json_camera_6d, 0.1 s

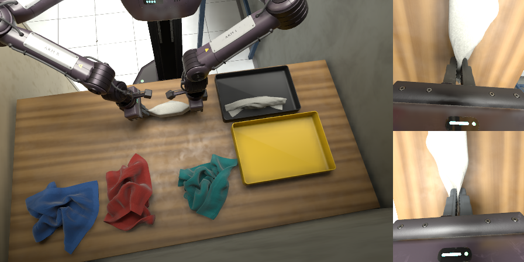R -198 -72 1041, 30 27 92, 14 94 -32, 4. L -10 -95 1058, -3 32 95, -15 -94 32, 7. Base. Camera 1012, 3 -33 -94
{"right": {"position": [-0.198, -0.072, 1.041], "rotation": [0.942, -0.229, -0.245, 0.144, 0.936, -0.320], "gripper": 0.004}, "left": {"position": [-0.010, -0.095, 1.058], "rotation": [-0.988, 0.133, -0.077, -0.150, -0.937, 0.317], "gripper": 0.007}, "base": [0.000, 0.000, 0.000]}

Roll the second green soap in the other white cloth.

{"right": {"position": [-0.194, -0.078, 1.025], "rotation": [0.942, -0.228, -0.245, 0.144, 0.937, -0.319], "gripper": 0.000}, "left": {"position": [-0.007, -0.100, 1.041], "rotation": [-0.988, 0.133, -0.077, -0.151, -0.937, 0.316], "gripper": 0.005}, "base": [0.000, 0.000, 0.000]}
